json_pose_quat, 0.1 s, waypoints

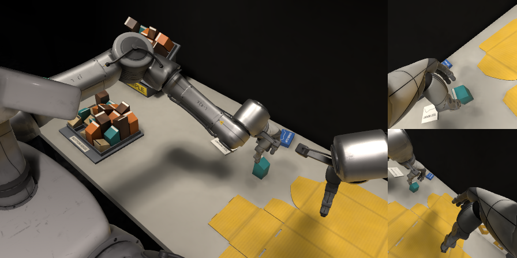R 524 -381 263, 0 0 -100, 100 0 0, 104, tips 9 -10 133, 25 112 135, 6 113 135, -11 113 131. L 706 -157 92, -1 1 -100, -99 10 1, 52, tips 13 -17 134, 26 -85 135, 6 -85 136, -11 -44 71. Base. Camera -47 -393 830, 63 43 -65, 60 -80 5
{"right": {"position": [0.524, -0.381, 0.263], "rotation": [0.001, -0.707, -0.707, 0.001], "gripper": 0.104, "thumb": [0.009, -0.010, 0.133], "index": [0.025, 0.112, 0.135], "middle": [0.006, 0.113, 0.135], "ring": [-0.011, 0.113, 0.131]}, "left": {"position": [0.706, -0.157, 0.092], "rotation": [0.000, 0.669, -0.743, -0.004], "gripper": 0.052, "thumb": [0.013, -0.017, 0.134], "index": [0.026, -0.085, 0.135], "middle": [0.006, -0.085, 0.136], "ring": [-0.011, -0.044, 0.071]}, "base": [0.000, 0.000, 0.000]}

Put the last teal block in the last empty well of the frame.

{"right": {"position": [0.524, -0.380, 0.263], "rotation": [0.000, -0.707, -0.707, 0.001], "middle": [0.007, 0.113, 0.135]}, "left": {"position": [0.708, -0.156, 0.090], "rotation": [-0.002, 0.669, -0.743, 0.002], "thumb": [0.013, -0.016, 0.134], "ring": [-0.011, -0.043, 0.070]}, "base": [0.000, 0.000, -0.001]}
